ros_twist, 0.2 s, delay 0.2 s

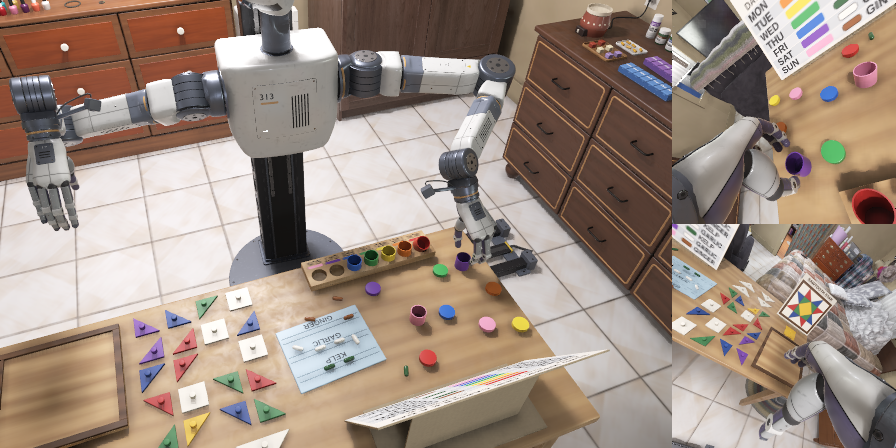R 354 -493 278, 0 0 -100, 100 0 0, 96, tips 15 -12 123, 21 106 124, 4 106 125, -13 107 122, -28 104 102. L 513 362 55, 0 -1 -100, -97 -25 0, 46, tips 15 -16 125, 24 -77 125, 6 -77 125, -10 -40 66, -21 -39 60. Base. Camera 1266 -197 1025, -68 20 -71, 27 96 1

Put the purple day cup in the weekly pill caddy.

right_twist: {linear: {x: 0.000, y: 0.000, z: 0.000}, angular: {x: 0.00, y: 0.00, z: 0.00}}
right_gripper: {position: 0.096}
right_thumb: {thumb_x: 0.000, thumb_y: 0.000, thumb_z: 0.000}
right_index: {index_x: 0.000, index_y: 0.000, index_z: 0.000}
right_middle: {middle_x: 0.000, middle_y: 0.000, middle_z: 0.000}
right_ring: {ring_x: 0.000, ring_y: 0.000, ring_z: 0.000}
right_little: {little_x: 0.000, little_y: 0.000, little_z: 0.000}
left_twist: {linear: {x: -0.001, y: -0.002, z: -0.072}, angular: {x: 0.00, y: 0.00, z: 0.00}}
left_gripper: {position: 0.046}
left_thumb: {thumb_x: 0.000, thumb_y: 0.000, thumb_z: 0.000}
left_index: {index_x: 0.000, index_y: 0.000, index_z: 0.000}
left_middle: {middle_x: 0.000, middle_y: 0.000, middle_z: 0.000}
left_ring: {ring_x: 0.000, ring_y: 0.000, ring_z: 0.000}
left_little: {little_x: 0.000, little_y: 0.000, little_z: 0.000}
cmd_vel: {linear: {x: 0.000, y: 0.000}, angular: {z: 0.00}}
